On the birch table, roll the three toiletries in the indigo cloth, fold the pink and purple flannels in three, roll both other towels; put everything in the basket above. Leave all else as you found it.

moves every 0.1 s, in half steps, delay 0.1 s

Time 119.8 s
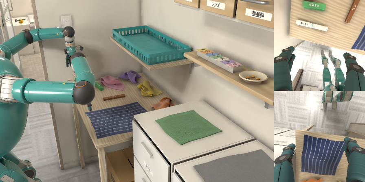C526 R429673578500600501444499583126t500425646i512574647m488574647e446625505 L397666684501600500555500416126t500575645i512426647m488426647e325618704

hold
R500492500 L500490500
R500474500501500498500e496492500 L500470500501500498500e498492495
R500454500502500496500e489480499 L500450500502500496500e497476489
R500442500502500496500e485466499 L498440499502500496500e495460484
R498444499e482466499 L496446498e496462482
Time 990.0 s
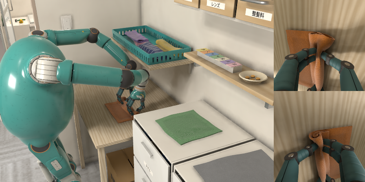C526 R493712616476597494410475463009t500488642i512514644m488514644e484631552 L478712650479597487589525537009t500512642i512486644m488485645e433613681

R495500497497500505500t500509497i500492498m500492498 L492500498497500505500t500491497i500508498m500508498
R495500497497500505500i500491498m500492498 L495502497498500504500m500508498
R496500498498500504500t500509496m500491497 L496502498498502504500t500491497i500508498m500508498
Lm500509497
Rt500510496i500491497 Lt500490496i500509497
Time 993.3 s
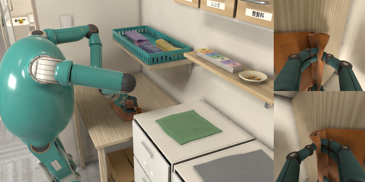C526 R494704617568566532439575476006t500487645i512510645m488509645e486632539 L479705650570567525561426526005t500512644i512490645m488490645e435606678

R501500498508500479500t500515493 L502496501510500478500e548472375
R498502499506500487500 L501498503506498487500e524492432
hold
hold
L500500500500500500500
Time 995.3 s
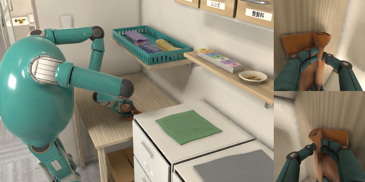C526 R489709615572561533443579477006t500487645i512510645m488509645e484638540 L475709649574562527557421524005t500512644i512490645m488490645e441606664

R489502495497500512500 L489500495495500511500i500509497e492494523
R490500498497500512500 L491500496495500511500e492492523
R491502496496500509500 L489502495495500511500e492496523
R491500496496500509500m500491496 L490502498498500510500e492498523
R491500496496500509500 L493500497498500508500e491498520
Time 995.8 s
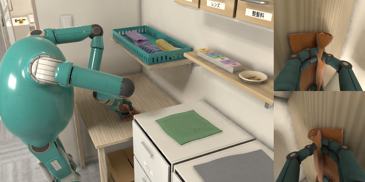C526 R486710613565569531436572474005t500487645i512511645m488510645e485636539 L472710647568570524564428527005t500512644i512490645m488489645e439605671

R493502497498500510500 L493500497497500507500e491498520
R496500498498500508500i500490496 L495500497497500507500e491496520
R498500499 L497502501497500505500e496498514
R498500499499500502500 L500500500
R498502499
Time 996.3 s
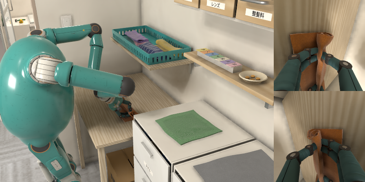C526 R485710613561574529431567473005t500488645i512511645m488510645e486635538 L470710647563574522569433528005t500511644i512490645m488489646e437605674

hold
R500500500
L499500502499500502500
R500500500497500505500 L499500502497500505500
R500500500496500509500 L500500500496500509500e490494517
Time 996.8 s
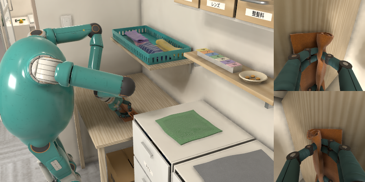C526 R485710613560575529431567472005t500488645i512511645m488510645e486634538 L470710647562575522569434529005t500511644i512489645m488489646e437603675

R501498498495500511500 L500500500495500511500e487496523
R500498500495500511500t500513495i500491497m500492497 L497500501495500511500t500488495i500509497m500509497e489494519
R498498499496500514500t500510496i500493498m500493498 L496498498497500512500t500490496i500507497m500507497e491494518
R498498499496500514500t500509496i500494498m500494498 L496498498496500514500t500491497i500506498
R496500498495500511500t500506497i500496498m500496498 L496498498494500513500t500494498i500504498m500505498e490492515
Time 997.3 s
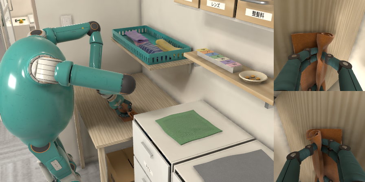C526 R484710612551582525424557469006t500488645i512511646m488510646e487631537 L470710646554582519576443531005t500511644i512489646m488488646e434602680

R496498498495500511500t500500499i500501500m500501500 L496498498495500511500t500501500i500499500m500500499e489496519
R496498498495500511500t500496500i500504500m500504500 L496500500495500511500t500505501i500496501m500497501
R496500498495500511500t500494501i500505501m500506501 L496500500495500511500t500507501i500495500m500495500e492494512
R495500497497500512500t500494501i500505500m500506500 L496498498495500511500t500507501i500495500m500495500
R493498497496500514500t500493501i500505500m500506500 L493500497496500514500t500507501i500495500m500495500
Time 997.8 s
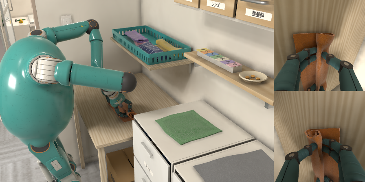C526 R483710612543588521419548467015t500483645i512516647m488515647e488628537 L468710646545588515581453534015t500516645i512484647m488484647e432600683

R493498497494500513500t500496500m500504500 L493498497497500512500t500505500
R492498498495500511500t500497500i500504500m500504500 L491498496495500511500t500504500i500496500m500496500
R490500498497500512500 L491500496495500511500t500502500
R491500496498500510500t500498500m500502500 L493500497495500511500i500497500m500497500
R493500497497500507500 L493500497497500507500
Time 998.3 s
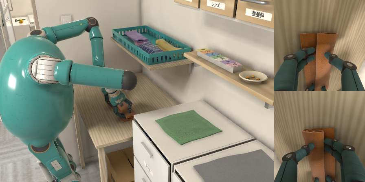C526 R480710611532593518414537465026t500478646i512521647m488521647e488626536 L466710645535593511586464536027t500523646i512479647m488479646e432596683

R493500497t500498500i500502500m500502500 L491498496498500504500t500501500i500498500m500498500
R491500496499500502500t500499500 L489500495
R489500495499500502500t500499500i500502500m500502500 L491500496499500502500t500502500i500498500m500498500
R493500497499500502500t500499500 L493500497i500499500m500499500
R496500498499500502500 L496500498499500502500
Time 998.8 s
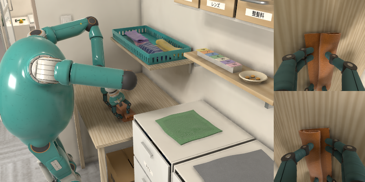C526 R478710610529594516413533464031t500476646i512523647m488523647e488626536 L463710644532594509587467536031t500524646i512477647m488476647e431596683

R498500499499500502500 L498500499
hold
hold
R504496502498500504500t500498500i500503500m500503500 L504496502498500504500t500502500i500497500m500497500
R507492503497500507500t500496500i500504500m500504500 L507494503497500507500t500503500i500496500m500496500e496490503
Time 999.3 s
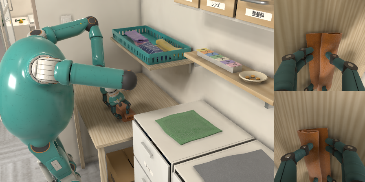C526 R478710610528595516412532464032t500475646i512524647m488524647e488626536 L463710643531595509588468536032t500525646i512476647m488476647e431595683

R511490505497500507500t500495500i500505500m500505500 L511490505498500510500t500505500i500495500m500495500e493490506
R514490504496500509500t500497500m500503500 L513488506498500510500t500503500i500497500m500497500e494488504
R517488506498500510500t500496500i500505500m500504500 L516488508496500509500t500505500i500495500m500496500
R519492507498500510500 L517492506496500509500
R520494509494500513500 L520496509496500514500i500497500m500497500e499498502
